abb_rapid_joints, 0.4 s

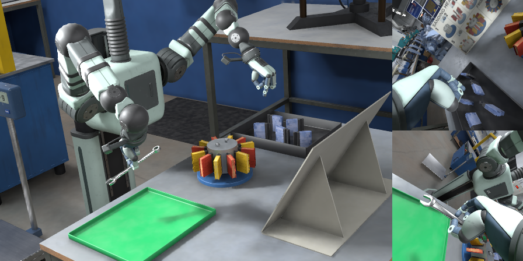R joints 151 20 -14 97 -12 -88 -161, 380 -320 142, 1 12 -99, -88 47 4, 3, tips 14 28 90, 15 50 93, 5 38 53, -8 36 47. L joints 154 54 52 128 68 -3 -22, 446 244 180, 0 1 -100, -100 3 0, 0, tips 18 -37 68, 15 -40 104, 5 -37 63, -8 -33 56. Torso joints 597. Base. Camera 1416 -1276 784, -60 71 -37, 79 61 -9
T_ROB_R: MoveAbsJ [151.4,20.3,-14.4,97.0,-12.1,-88.2,-161.3], vmax, fine, tool0;
T_ROB_R: g_MoveTo 2.6;
T_ROB_R: Set_thumb [14.5,28.5,89.5];
T_ROB_R: Set_index [14.9,49.6,93.3];
T_ROB_R: Set_middle [5.3,37.8,53.1];
T_ROB_R: Set_ring [-8.2,35.8,46.7];
T_ROB_L: MoveAbsJ [154.3,54.1,51.9,128.4,67.9,-2.7,-22.2], vmax, fine, tool0;
T_ROB_L: g_MoveTo 0.0;
T_ROB_L: Set_thumb [17.9,-36.8,67.5];
T_ROB_L: Set_index [14.8,-39.7,104.4];
T_ROB_L: Set_middle [5.1,-36.9,62.6];
T_ROB_L: Set_ring [-7.9,-33.4,55.9];
Set_torso [597.1];
Set_base [0.0,0.0,0.0];

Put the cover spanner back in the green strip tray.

T_ROB_R: MoveAbsJ [129.8,-1.5,-44.2,96.7,-52.6,-73.7,-173.3], vmax, fine, tool0;
T_ROB_R: g_MoveTo 0.0;
T_ROB_R: Set_thumb [15.9,36.3,85.6];
T_ROB_R: Set_index [16.0,42.8,89.8];
T_ROB_R: Set_middle [5.3,37.8,53.0];
T_ROB_R: Set_ring [-8.2,35.8,46.6];
T_ROB_L: MoveAbsJ [154.4,54.1,52.0,128.5,67.9,-2.9,-22.1], vmax, fine, tool0;
T_ROB_L: Set_thumb [17.9,-36.8,67.6];
T_ROB_L: Set_index [14.8,-39.5,105.0];
T_ROB_L: Set_middle [4.7,-36.1,63.4];
T_ROB_L: Set_ring [-7.9,-33.4,55.8];
Set_base [0.1,0.0,0.0];
